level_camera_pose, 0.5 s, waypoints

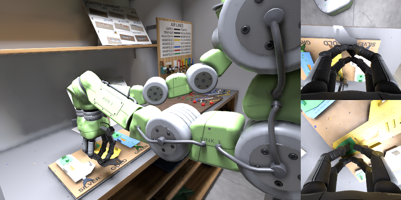R -293 395 652, 0 100 0, 33 0 -94, 6, tips 18 -8 146, 18 14 146, -18 6 145, -18 -5 146. L -194 349 496, 0 100 0, -65 0 -76, 7, tips 18 10 147, 18 -13 147, -18 -5 145, -18 7 146. Base. Camera 439, -2 29 96, 100 6 0
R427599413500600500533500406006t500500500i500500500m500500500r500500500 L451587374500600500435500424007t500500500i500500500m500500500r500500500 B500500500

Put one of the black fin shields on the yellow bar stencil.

R427599413500600500533500406025t500490500i500510500m500510501r500488501 L451587374500600500435500424000t500493497i500509497m500505498r500494497
